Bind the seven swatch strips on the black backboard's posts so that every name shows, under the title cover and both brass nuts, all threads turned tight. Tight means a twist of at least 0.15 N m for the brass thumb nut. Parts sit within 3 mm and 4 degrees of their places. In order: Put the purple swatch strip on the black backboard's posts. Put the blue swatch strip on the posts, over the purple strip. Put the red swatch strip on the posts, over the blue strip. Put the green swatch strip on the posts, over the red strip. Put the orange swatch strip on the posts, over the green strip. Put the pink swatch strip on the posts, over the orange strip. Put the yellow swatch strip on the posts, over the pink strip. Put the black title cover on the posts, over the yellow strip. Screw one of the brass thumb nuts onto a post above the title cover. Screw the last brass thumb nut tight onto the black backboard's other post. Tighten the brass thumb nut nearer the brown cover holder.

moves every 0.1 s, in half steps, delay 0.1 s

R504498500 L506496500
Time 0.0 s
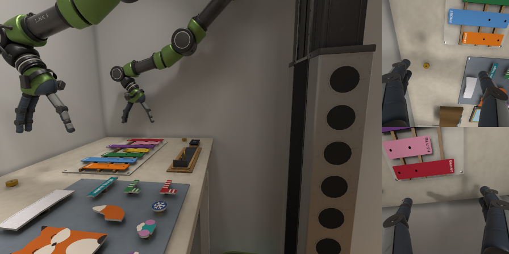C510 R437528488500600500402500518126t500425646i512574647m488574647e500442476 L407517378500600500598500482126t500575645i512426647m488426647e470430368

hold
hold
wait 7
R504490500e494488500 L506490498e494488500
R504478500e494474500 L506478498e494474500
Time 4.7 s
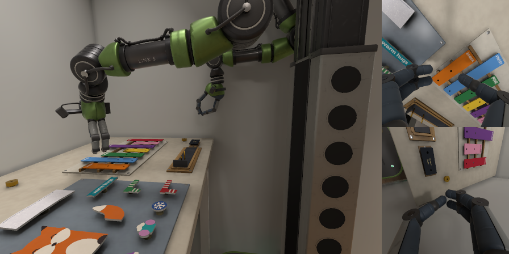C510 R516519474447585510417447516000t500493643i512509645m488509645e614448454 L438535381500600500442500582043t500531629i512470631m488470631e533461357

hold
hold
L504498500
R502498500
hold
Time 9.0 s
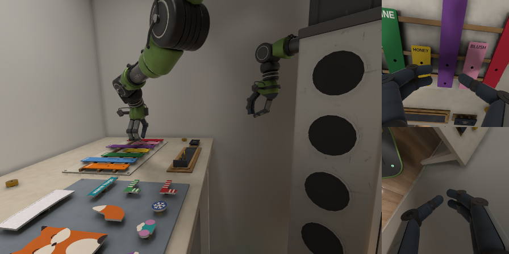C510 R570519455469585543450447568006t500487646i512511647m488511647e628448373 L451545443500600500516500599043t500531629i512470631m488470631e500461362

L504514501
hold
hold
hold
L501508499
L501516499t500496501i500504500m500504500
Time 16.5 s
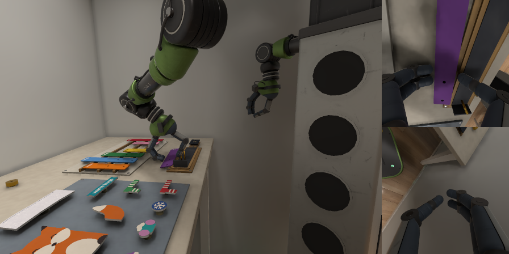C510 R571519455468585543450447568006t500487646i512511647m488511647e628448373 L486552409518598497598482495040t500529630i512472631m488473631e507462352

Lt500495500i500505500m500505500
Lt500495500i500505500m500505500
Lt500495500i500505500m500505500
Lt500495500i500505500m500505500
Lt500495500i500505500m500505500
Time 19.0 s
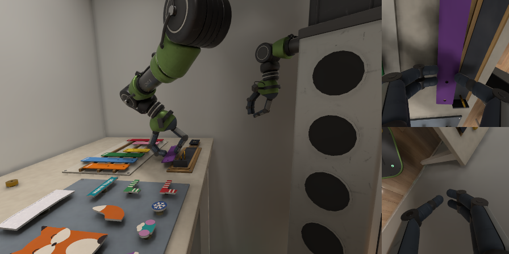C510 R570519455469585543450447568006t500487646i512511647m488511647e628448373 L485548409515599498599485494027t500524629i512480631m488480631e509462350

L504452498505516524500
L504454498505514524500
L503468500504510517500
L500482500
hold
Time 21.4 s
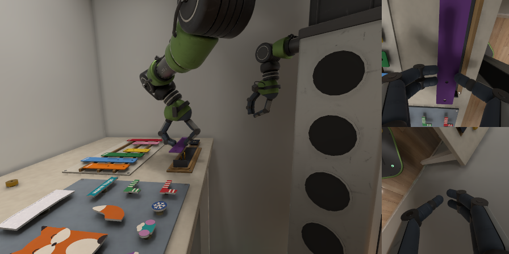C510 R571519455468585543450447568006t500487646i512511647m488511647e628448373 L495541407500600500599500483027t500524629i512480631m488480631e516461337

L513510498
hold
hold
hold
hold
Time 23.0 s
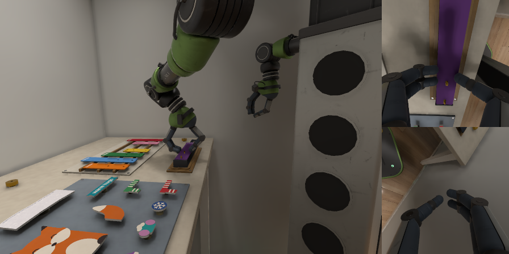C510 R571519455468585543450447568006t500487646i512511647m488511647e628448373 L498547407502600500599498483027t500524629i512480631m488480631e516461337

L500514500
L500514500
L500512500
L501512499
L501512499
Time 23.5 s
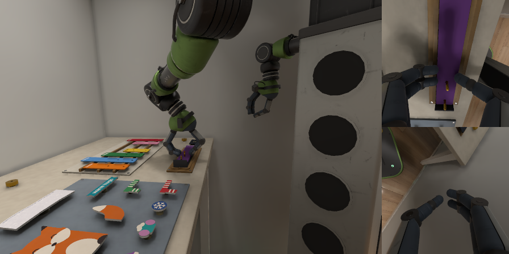C510 R571519455468585543450447568006t500487646i512511647m488511647e628448373 L498550407502600500599498483027t500524629i512480631m488480631e515461339

L500510500
hold
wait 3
Lt500496498i500503498m500503499
Lt500500499i500501500m500501500
Lt500502500i500498500m500498500
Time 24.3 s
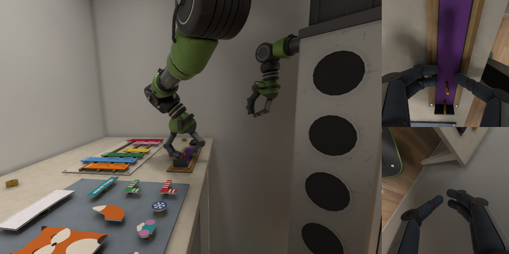C510 R571519455468585543450447568006t500487646i512511647m488511647e628448373 L498551407502600500599498483027t500524629i512480631m488480631e515462339

Lt500503500i500497500m500497500
Lt500505501i500493500m500493500
Lt500506501i500491500m500491500
Lt500504501
Lt500502500
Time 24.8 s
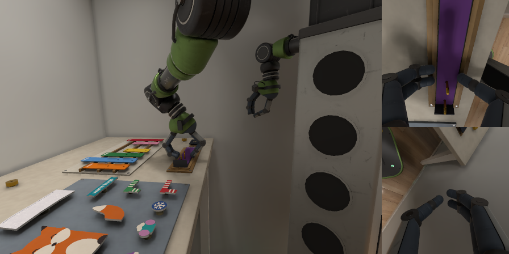C510 R571519455468585543450447568006t500487646i512511647m488511647e628448373 L498551407502600500599498483040t500530630i512473631m488473631e515462339

hold
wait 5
L500488497
L500470497
L496450499500496500500
L487436499500488500500
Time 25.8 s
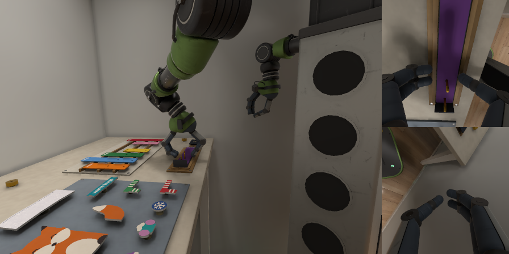C510 R570519455468585543450447568006t500487646i512511647m488511647e628448373 L498549407502600500599498483044t500531630i512470631m488470631e515461338

L470440497500470500500
L444460492500446500500
L423482492499426501500
L410494491499414501500
L403500490499410501500
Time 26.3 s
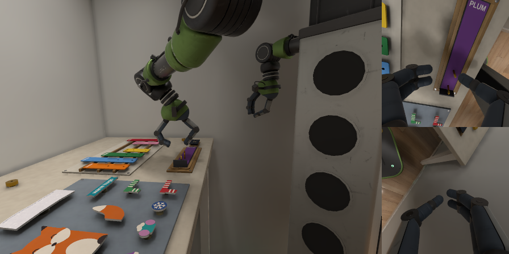C510 R571519455468585543450447568006t500487646i512511647m488511647e627448373 L490540406502600501600498508044t500531630i512470631m488470631e519461336

L402502491499408501500
L402504491499408501500
L403502490499408501500
L403502490499408501500
L403502490499406501500
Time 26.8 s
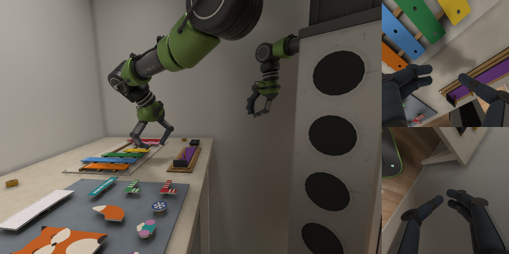C510 R570519455468585543450447568006t500487646i512511647m488511647e627448373 L471540404501600500576499565044t500531630i512470631m488470631e521461340

L402508488499410501500
L399518488499416501500
L409526489500434503500
L430528493500458503500
L456524495500478503500
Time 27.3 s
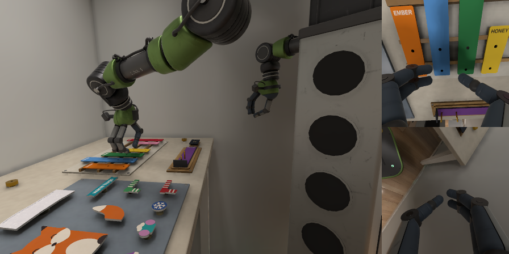C510 R571519455468585543450447568006t500487646i512511647m488511647e627448373 L451543402501600500526499597044t500531630i512470631m488470631e518462345

L476518497
L486512498499496501500
hold
L497504500500498500500
hold
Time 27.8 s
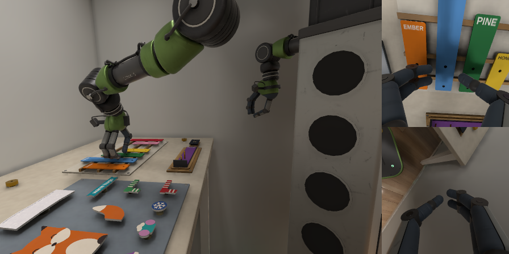C510 R570519455469585543450447568006t500487646i512511647m488511647e628448373 L445547402500600500516500599044t500531630i512470631m488470631e514462347

L500500500
hold
hold
L501508499
L501516499t500496500i500505500m500505500
L501522499t500495500
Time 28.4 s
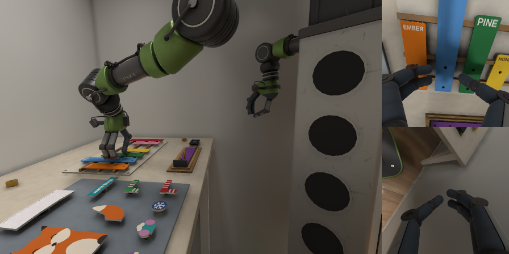C510 R570519455469585543450447568006t500487646i512511647m488511647e628448373 L445547402501600500516500599044t500531630i512470631m488470631e514462347

L500522500t500495500i500505500m500505500
Lt500495500i500505500m500505500
Lt500495500i500505500m500505500
Lt500495500i500505500m500505500
Lt500499499i500501499m500501499
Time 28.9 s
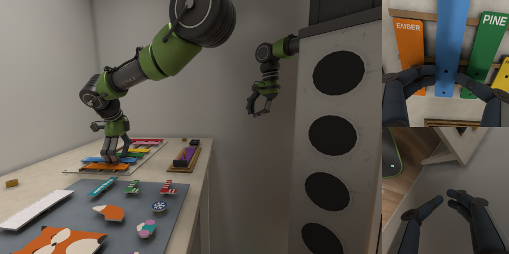C510 R570519455469585543450447568006t500487646i512511647m488511647e627448373 L445551402501600500516500599030t500524630i512477631m488477631e513462348

L501502499t500497498i500502498m500502498
hold
L501500499t500497499i500503499m500503499
L501494499t500496499i500504499m500504499
L501476499
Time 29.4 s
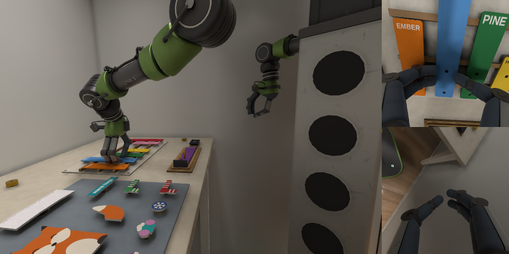C510 R570519455469585543450447568006t500487646i512511647m488511647e628448373 L445551402500600500516500599027t500522628i512478630m488478630e513462348

L504456498500504500500t500495498i500504499m500505499
L521440501500518500500t500494498i500505499
L545438498500538500500
L573454497500562500500t500493497i500505498m500505498
L595474498500580500500
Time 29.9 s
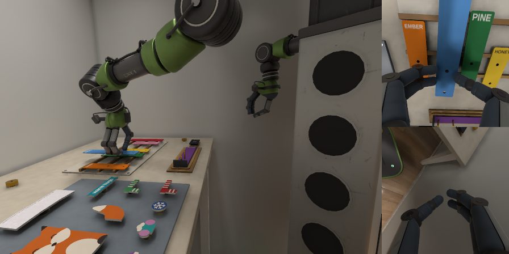C510 R570519455469585543450447568006t500487646i512511647m488511647e628448373 L447543402500600500524500597027t500522629i512478631m488478631e516462346

L609490497500592500500
L615496497500598500500
L617498497501600499500
L617498497501600499500
L617500497500600497500
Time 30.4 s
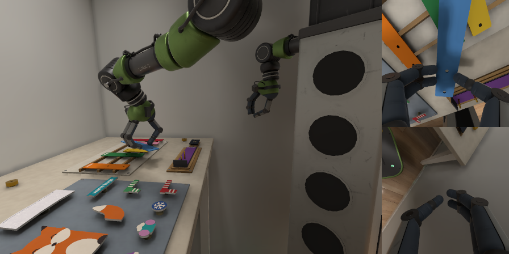C510 R570519455469585543450447568006t500487646i512511647m488511647e628448373 L468540401499600500575500566027t500522629i512478631m488478631e522461340

L617500497500600497500
L612500497499598499500
L603502497500590500500
L579512497501568499500
L552522497500544497500
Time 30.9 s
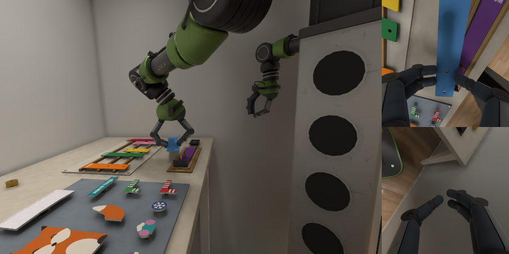C510 R571519455469585543450447568006t500487646i512511647m488511647e628448373 L491539401499600500600501504027t500522629i512478631m488478631e521460333

L527520498500522497500
L511512500
hold
hold
hold
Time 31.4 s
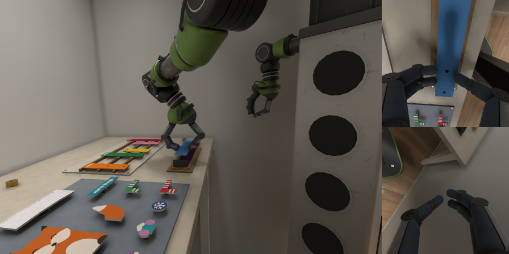C510 R570519455468585543450447568006t500487646i512511647m488511647e628448373 L497543401500600500599500485027t500522629i512478631m488478631e519460332

L500500500
hold
L499502501500500497500
L499506501
L500508500
L500512500
L500512500
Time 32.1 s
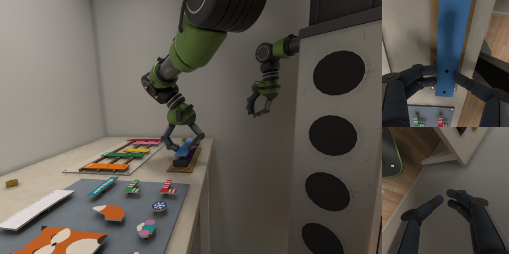C510 R571519455468585543450447568006t500487646i512511647m488511647e628448373 L497543401502600500599498485027t500522629i512478631m488478631e519460333

L500514500
L500512500
L500512500
L500512500
L500514500
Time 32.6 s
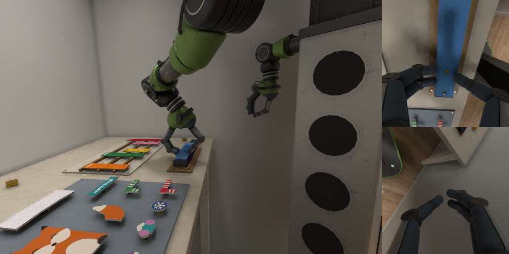C510 R571519455468585543450447568006t500487646i512511647m488511647e628448373 L497546401502600500599498485027t500522629i512478631m488478631e519460334

L500514500
L500514500
L500512500
L500512500
L501512499
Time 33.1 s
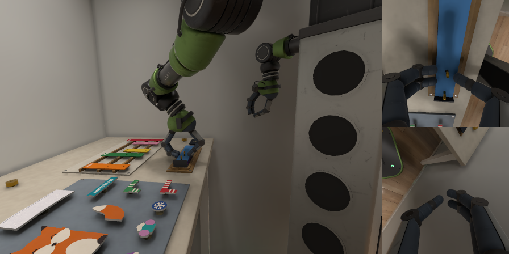C510 R571519455468585543450447568006t500487646i512511647m488511647e628448373 L497549401502600500599498485027t500522629i512478631m488478631e518461334

L501510499
hold
hold
hold
hold
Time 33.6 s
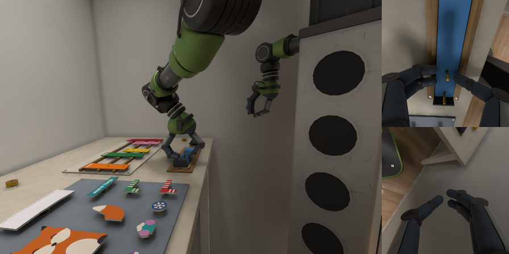C510 R571519455468585543450447568006t500487646i512511647m488511647e628448373 L497550401502600500599498485027t500523629i512478631m488478631e518461335

Lt500496498i500503499m500503499
Lt500499500i500501500m500501500
Lt500502500i500498500m500498500
Lt500503500i500497500m500497500
Lt500505500i500495500m500495500
Lt500507500i500493500m500493500
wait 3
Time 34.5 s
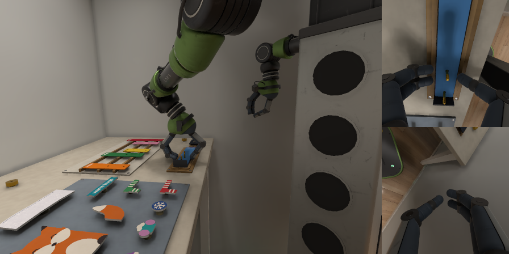C510 R571519455468585543450447568006t500487646i512511647m488511647e627448373 L497550401502600500599498485043t500531629i512470631m488470631e518461335

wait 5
L500488500
L500468500
L496450504500496500500
L491438516500488500500
L475444542499472501500
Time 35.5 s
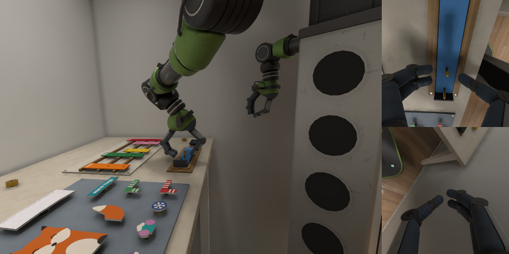C510 R570519455468585543450447568006t500487646i512511647m488511647e627448373 L497547401502600500599498485043t500531629i512470631m488470631e519460334

L455464575499448501500
L436484607500428500500
L426496628500414500500
L421500636500408500500
L418500639500404500500
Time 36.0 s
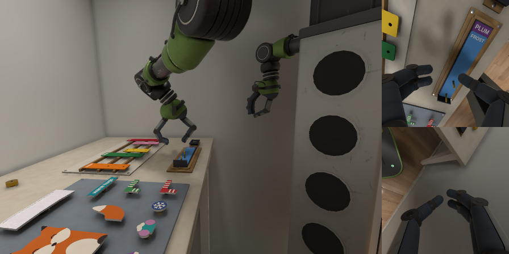C510 R571519455468585543450447568006t500487646i512511647m488511647e628448373 L487540419501600500596499526043t500531629i512470631m488470631e512462346

L418500639501404501500
L418500639501404501500
L419502638501404501500
L419502641501404501500
L422506635501410501500
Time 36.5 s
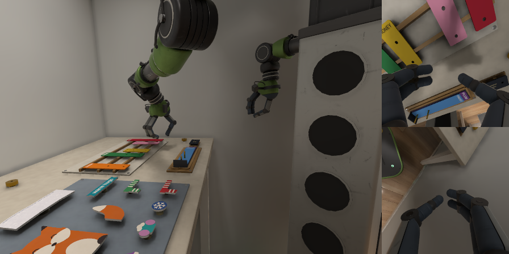C510 R570519455469585543450447568006t500487646i512511647m488511647e628448373 L472541444501600499565500576043t500531629i512470631m488470631e503461360

L427516629503420503500
L439522607503438503500
L458526575502462504500
L475522545
L487518523501492501500
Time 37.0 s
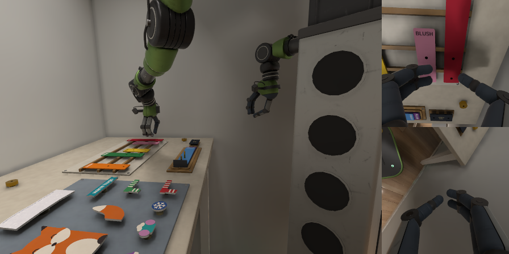C510 R570519455469585543450447568006t500487646i512511647m488511647e628448373 L457544469501600500518500598043t500531629i512470631m488470631e492454383

L492510512
L496506504
hold
hold
hold
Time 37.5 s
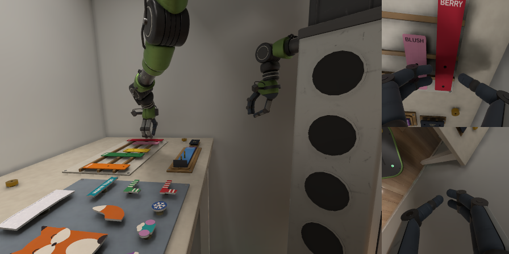C510 R570519455469585543450447568006t500487646i512511647m488511647e628447373 L456546471500600500516500599043t500531629i512470631m488470631e490453385

hold
L500508497
L500516497t500496500i500504500m500504500
L500522497t500495500i500505500m500505500
L499522499t500495500i500505500m500505500
Lt500495500i500505500m500505500
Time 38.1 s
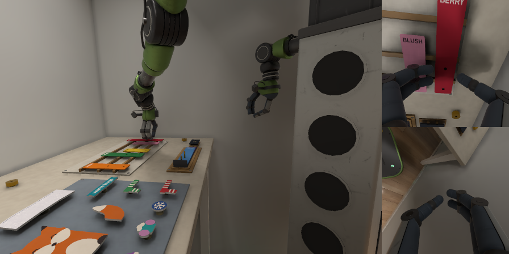C510 R570519455469585543450447568006t500487646i512511647m488511647e628448373 L456549471500600500516500599036t500527629i512474631m488474631e489452387

L501508499t500495500i500505500m500505500
Lt500495500i500502500m500505500
Lt500499500m500501500
Lt500498499i500502499m500502499
hold
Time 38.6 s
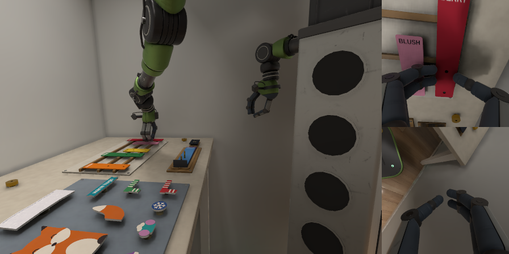C510 R571519455468585543450447568006t500487646i512511647m488511647e628448373 L456550471500600501516499599027t500522629i512478631m488478631e488451388

L503500497t500497499i500503499m500503499
L501494499t500496499i500504499
L501478499m500504499
L504458496500502500500t500495498
L511442483500510500500
L521436462499522501500t500493497i500505498m500505498
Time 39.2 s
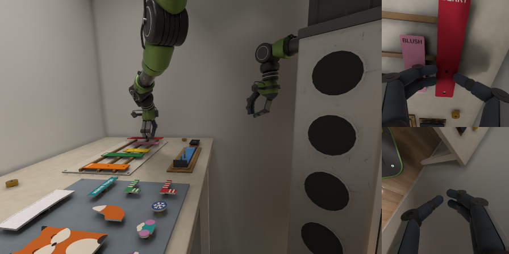C510 R570519455469585543450447568006t500487646i512511647m488511647e628448373 L456547471500600500517500599027t500522629i512478631m488478631e489452386

L540452428499542501500
L560470397500564500500
L576488371500580500500
L584494359500590500500
L588498352500594500500
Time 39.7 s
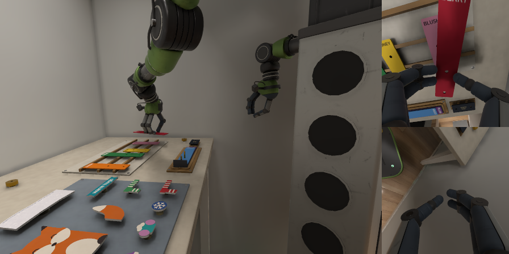C510 R570519455468585543450447568006t500487646i512511647m488511647e628448373 L466540454499600500551500586027t500522629i512478631m488478631e498459370

L589498351499596499500
L590500349500598497500
L590500349500598497500
L590500349499596499500
L588500355499594499500
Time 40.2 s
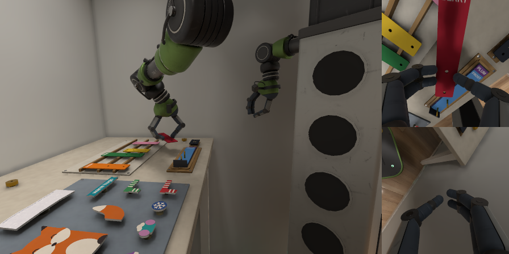C510 R570519455468585543450447568006t500487646i512511647m488511647e627448373 L483539425499600501593500537027t500522629i512478631m488478631e510462349

L580502369499584499500
L565506391497570497500
L545514425499548499500
L526522454499530499500
L512520478
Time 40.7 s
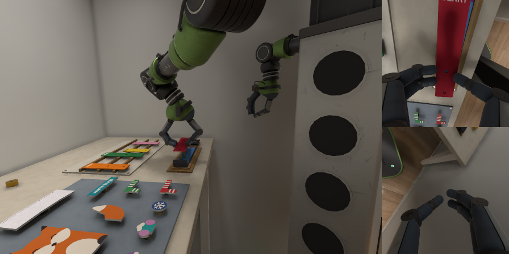C510 R571519455468585543450447568006t500487646i512511647m488511647e627448373 L497541402500600501599500487027t500522629i512478631m488478631e519460332

L507514490
hold
L501502499
hold
hold
hold
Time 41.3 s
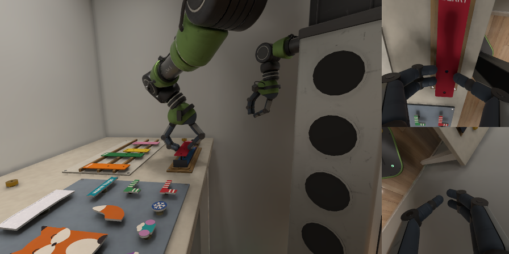C510 R571519455468585543450447568006t500487646i512511647m488511647e627448373 L497543401500600500599500484027t500522629i512478631m488478631e519460332

L499500501499500499500
L500504503
L500508503
L500510500
L500512500
L500514500
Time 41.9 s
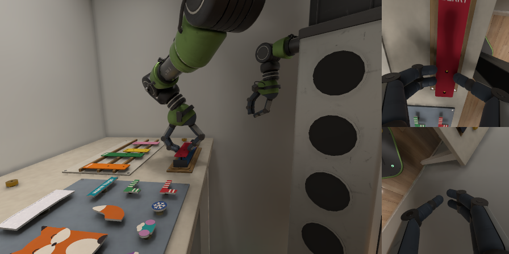C510 R570519455468585543450447568006t500487646i512511647m488511647e628448373 L497544401501600500599499484027t500522629i512478631m488478631e519460333

L500514500
L500514500
L500514500
L500514500
L500514500
